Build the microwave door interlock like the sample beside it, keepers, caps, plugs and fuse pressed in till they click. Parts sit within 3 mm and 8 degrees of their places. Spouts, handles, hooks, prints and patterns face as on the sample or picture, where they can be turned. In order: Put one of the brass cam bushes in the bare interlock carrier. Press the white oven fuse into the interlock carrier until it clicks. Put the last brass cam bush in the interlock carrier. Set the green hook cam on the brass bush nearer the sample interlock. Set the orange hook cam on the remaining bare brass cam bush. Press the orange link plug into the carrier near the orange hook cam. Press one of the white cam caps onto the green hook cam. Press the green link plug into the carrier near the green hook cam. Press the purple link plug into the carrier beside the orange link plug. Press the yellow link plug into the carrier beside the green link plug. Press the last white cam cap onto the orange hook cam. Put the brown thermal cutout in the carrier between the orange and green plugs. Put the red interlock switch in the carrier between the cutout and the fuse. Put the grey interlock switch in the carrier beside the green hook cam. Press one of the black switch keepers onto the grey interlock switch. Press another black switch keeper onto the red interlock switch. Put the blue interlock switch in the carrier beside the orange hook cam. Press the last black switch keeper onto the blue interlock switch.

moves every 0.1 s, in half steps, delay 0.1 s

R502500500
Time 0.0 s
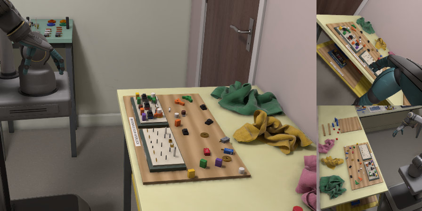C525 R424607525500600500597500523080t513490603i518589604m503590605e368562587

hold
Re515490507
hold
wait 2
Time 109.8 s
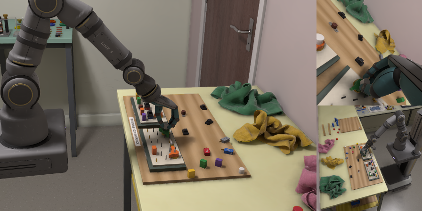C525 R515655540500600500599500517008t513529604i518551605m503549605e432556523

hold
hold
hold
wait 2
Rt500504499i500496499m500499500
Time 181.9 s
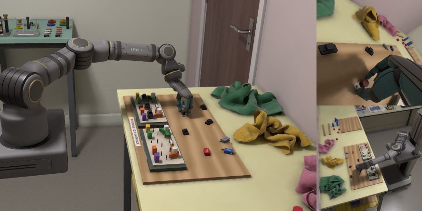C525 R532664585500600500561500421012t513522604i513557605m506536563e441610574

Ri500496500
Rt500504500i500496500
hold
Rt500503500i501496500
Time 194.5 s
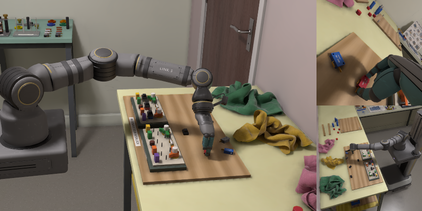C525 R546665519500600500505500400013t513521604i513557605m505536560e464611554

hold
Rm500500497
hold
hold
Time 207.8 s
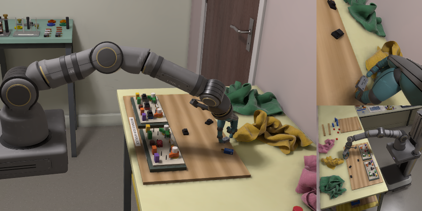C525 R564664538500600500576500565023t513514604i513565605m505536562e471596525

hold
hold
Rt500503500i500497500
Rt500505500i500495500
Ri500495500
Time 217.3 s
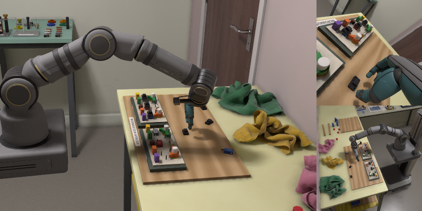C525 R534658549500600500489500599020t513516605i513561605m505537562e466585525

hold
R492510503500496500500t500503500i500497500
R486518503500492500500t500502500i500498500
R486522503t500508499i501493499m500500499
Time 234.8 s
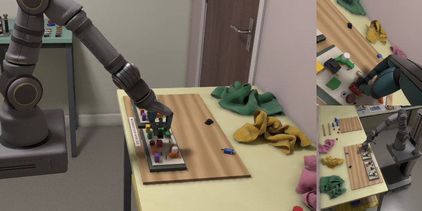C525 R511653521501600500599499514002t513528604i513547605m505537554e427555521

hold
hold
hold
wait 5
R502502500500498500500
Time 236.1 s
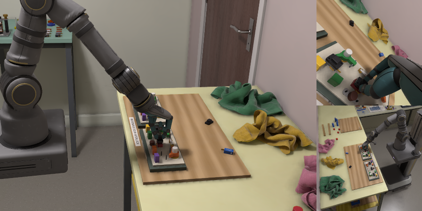C525 R511655521500600500599500515002t513528604i513547605m505537554e428555521

R502508500
hold
hold
hold
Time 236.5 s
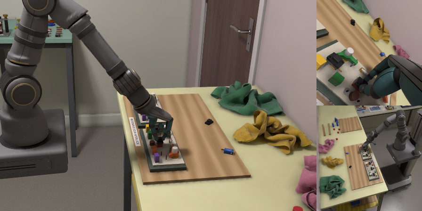C525 R511656521500600500599500516002t513528604i513547605m505537554e429555522

Rt502514495i502487495m500501499
Rt503524490i504478490m500501500
R500504500t504530485i506472484
R500508500i506471483
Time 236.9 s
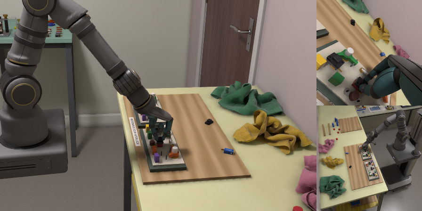C525 R511656521500600500599500516001t513529604i514547605m505538553e429555522

R500512500t504530485i506470483m500500499
R500516500500500500500t505530484i506471483
R500518500
R500522500t504530485i506470482
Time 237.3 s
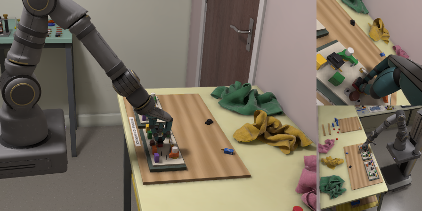C525 R511657521501600500599499516001t513529604i514547605m505538553e430555522

R502524498
R500526498
R500528500
R500526500
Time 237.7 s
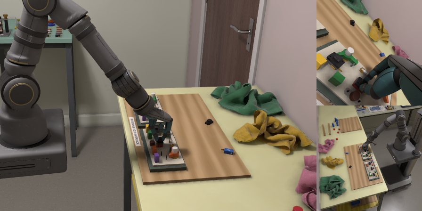C525 R511657521502600500599498516001t513529604i514546605m505538553e430556522

R506502499500500500500
hold
hold
hold
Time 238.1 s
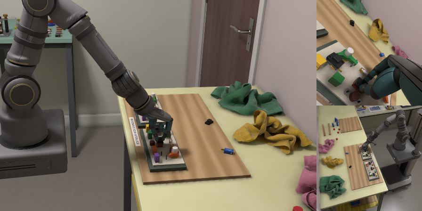C525 R511657521502600500599498516001t513528604i514545605m505538553e430556521

hold
R502502500
R502500500
R500498500
R500498500500500502500
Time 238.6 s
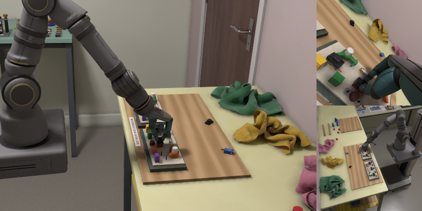C525 R511657521502600500599498516001t513528604i514546605m505538553e429555521

R500496500500500504500
R500496500500500504500
R500496498498500504500
hold
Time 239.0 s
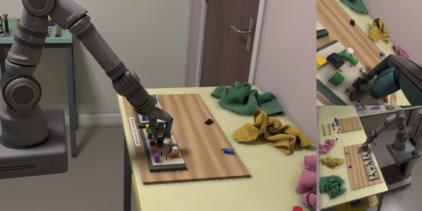C525 R511656521500600500599500516001t513528604i514546605m505538553e429555521

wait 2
Rt504529486i506472483
Rt501515495i502485494
Rt500499500i501500500
Ri500501500
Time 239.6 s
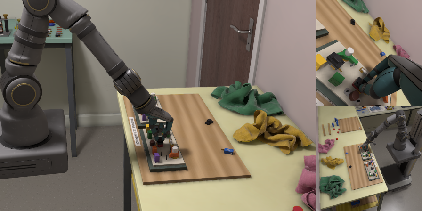C525 R511656521499600500599501516002t512528604i513547606m505538553e429555522

Rt500499500i500501500
Rt500499499i500501499
R500500500t500497499i500502499
Rt500496500i500504500
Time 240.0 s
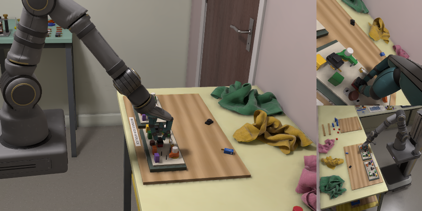C525 R511656521499600500599501516005t512526604i514549605m505538553e429555522

Rt500498500i500503500
Ri499503500m500500502
Rt500501500m500499505
Rm500497505
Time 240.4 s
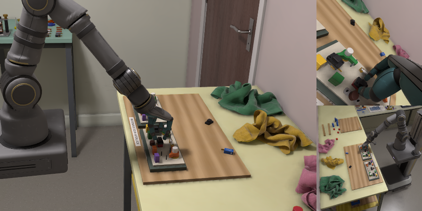C525 R511656521499600500599501516009t512523604i513553605m505538554e429555522

Rt500501501m500500504
R504488500500502500500m500501504
R510468499500504500500m500500504
R534458499500510500500
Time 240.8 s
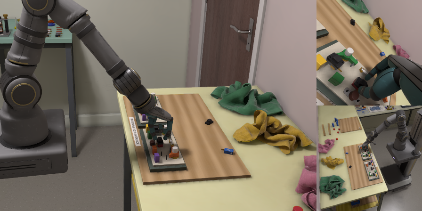C525 R511655521499600500599501515009t512524605i513554605m506537559e428555522

R566460495500518500500m500500502
R598472494500522500500
R616482494500524500500
R622492494500524500500
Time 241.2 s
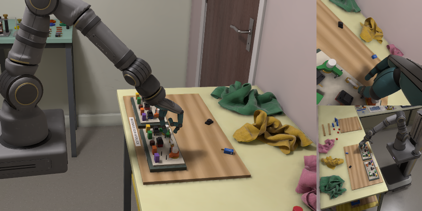C525 R523648520499600500600501505008t512524605i513554605m506537562e435559529

R626498495500524498500
R626504493500524498500
R624512494500524498500
R612524493500524498500
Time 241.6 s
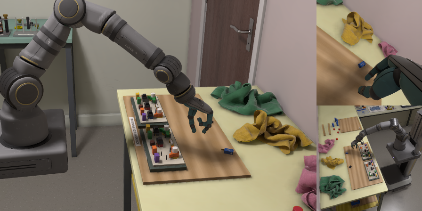C525 R545648519499600500600501490008t512524605i513554605m506537562e452572538

R596538494502524498500
R568546497502524498500
R542548498502524498500
R520536498500518498500
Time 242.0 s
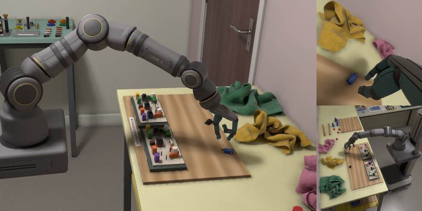C525 R561654519499600500597501476008t512524605i513554605m506537562e463587541

R508520499
R502506498500504498500
hold
hold
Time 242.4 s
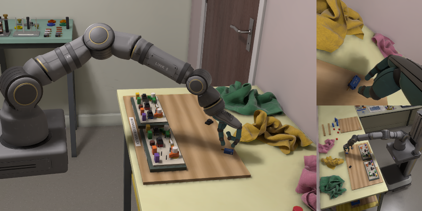C525 R562658519500600500595500470008t512524605i513554605m506537562e463589542

R500500500
R500504500t500494500i500506500
R502506502t500490500i500510500
R502508504500502500500
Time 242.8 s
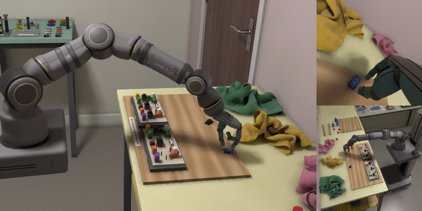C525 R562659519500600500595500470015t512520605i513559605m506537562e464590542

R504510504
R504510504
R504510504
R504508504502502500500
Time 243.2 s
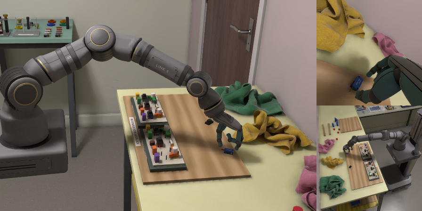C525 R563660520500600500595500469023t512515605i513564605m506537562e464591542

R502508504
R502512502
R500516500
R500518500
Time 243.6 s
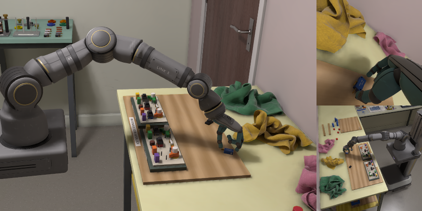C525 R564662520500600501595500468023t512515605i513564605m506537562e465593543

R500516498
R500510498
hold
hold
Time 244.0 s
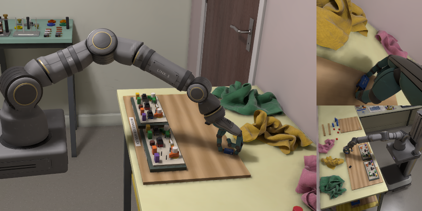C525 R564665520500600501595500468023t512515605i513564605m506537562e465593542

R500500500
hold
Rt500504500i500497500
Rt500506500i500495500
Rt500506500
Rt500506500i500495500
Rt500506500i500495500
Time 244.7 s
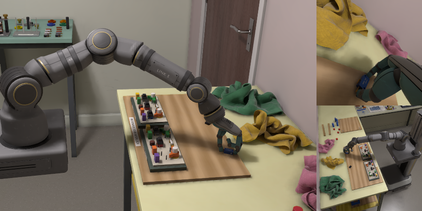C525 R563665520500600501595500468017t512518605i513560605m506537562e465593543

Rt500506499i500495500
Rt500503499i500499500
Rt501507498i501495499m500500499
Rt501511497i501491497m500500497
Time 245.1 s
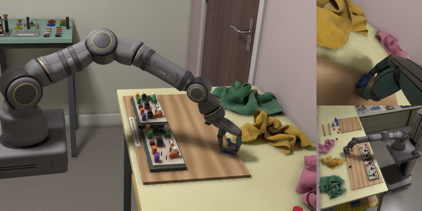C525 R564665520500600501595500468014t512520605i513557606m506537562e465593543

Rt501512497i501489497
Rm500500497
Rm500500497
hold
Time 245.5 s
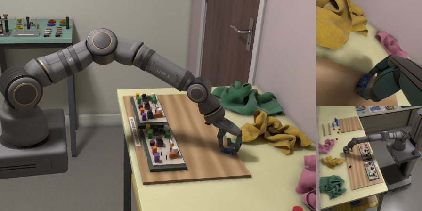C525 R564665520500600501595500468012t512522604i512557605m506537558e465593543

hold
R500496498m500500497
R500488498
R500472498e495494507
R500458500500496500500i502489497m500501498
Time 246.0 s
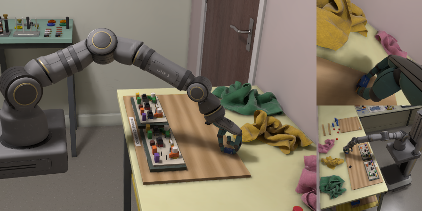C525 R564663520500600501595500468012t512522604i512557605m506537555e465593543

R498454500500482500500
R494456497500468500500
R487460493500458500500
R479462490500454500500
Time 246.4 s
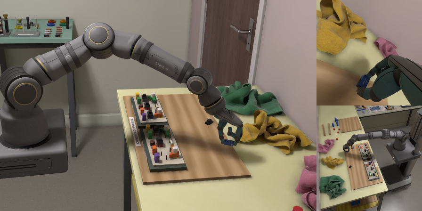C525 R563655520500600500599500483013t512522604i513557605m506538553e463586539

R469466489500454500500
R462470486500452500500
R456476484500452500500
R454482485500452500500
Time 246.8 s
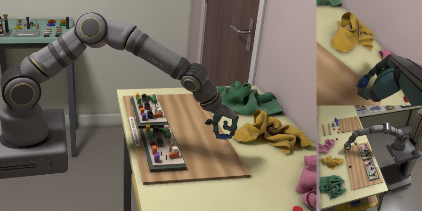C525 R556650518500600500599500512013t512522604i513557605m506538553e459576529

R452486485500454500500
R452490483500454500500
R450494483500454500500
R450496483500452502500
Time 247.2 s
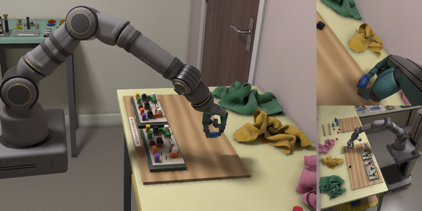C525 R548648515500600500592500539013t512522604i513557605m506538553e455570521

R450496483502452502500
R452498483502452502500
R450500483500454500500e494494479
R450500483500454500500e494496482
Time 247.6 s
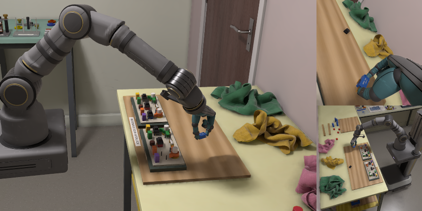C525 R539648512500600500577500564013t512522604i513557605m506538553e453569516

R450500483500454500500
R452500481500454500500
R452502483500454502500
R452502483500454502500
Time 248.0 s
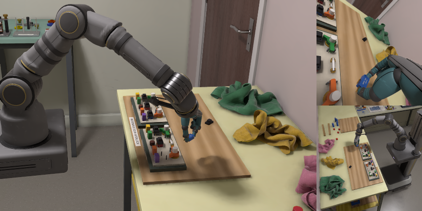C525 R530648509500600500555500583013t512522604i513557605m506538553e452568512

R452504483500452502500
R452504483500452500500
R454506487500454500500
R458508486500454500500
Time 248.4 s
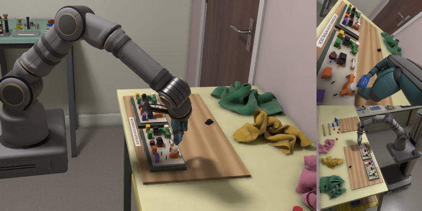C525 R521649506500600500529500596013t512522604i513557605m506538553e453568510

R465510487500454502500
R469512489500454502500
R475516492500454502500
R479518494500454500500
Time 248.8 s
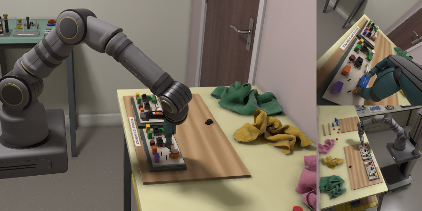C525 R516651504500600500501500600013t512522604i513557605m506538553e455571508

R487524495500462500500
R494526497500470500500
R498520498
R498510500500492500500
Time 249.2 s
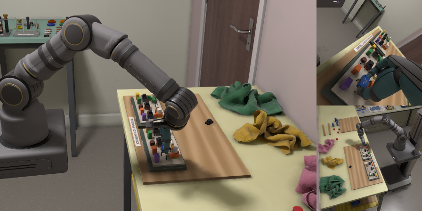C525 R514655504500600500481500598013t512522604i513557605m506538553e458574507

R500502500
hold
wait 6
R500502500500502500500
R502504500500504500500
